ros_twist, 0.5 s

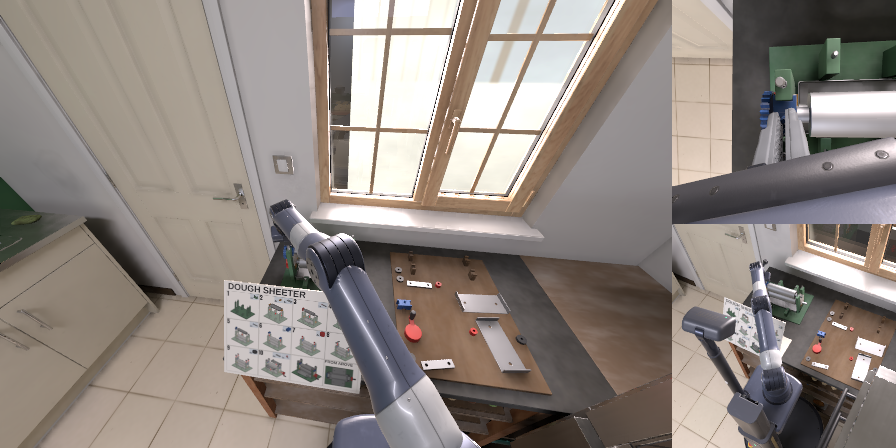R 667 414 178, 33 10 -94, 29 -96 0, 7. Base. Camera 27 164 798, 78 8 -61, 10 -99 0

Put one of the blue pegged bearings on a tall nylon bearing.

twist: {linear: {x: 0.001, y: 0.000, z: 0.000}, angular: {x: 0.01, y: 0.00, z: 0.00}}
gripper: {position: 0.022}
cmd_vel: {linear: {x: 0.000, y: 0.000}, angular: {z: 0.000}}
